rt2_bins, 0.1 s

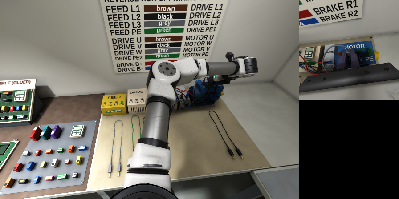R 829 -408 183, 70 10 -71, 14 -99 0, 11. Base. Head -6 43. Camera 252 -8 608, 72 -7 -69, -10 -100 0

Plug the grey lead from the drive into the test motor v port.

0 128 128 126 128 128 128 254 128 128 128 128 128
